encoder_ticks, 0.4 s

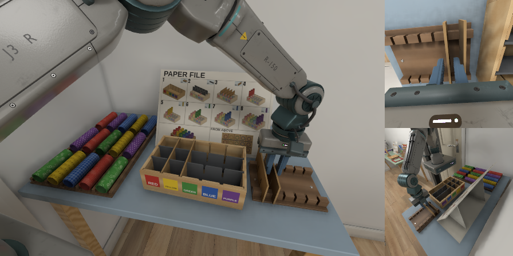R joints 30 55 -25 78 26 53 -67, 500 -431 60, 0 0 -100, -11 99 0, 18. Torso joints 510. Camera 95 -320 427, 80 26 -54, 30 -95 -1
2384,2670,1762,2933,2340,2652,1282,18,510

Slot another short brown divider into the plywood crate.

2384,2667,1762,2933,2338,2655,1283,0,510
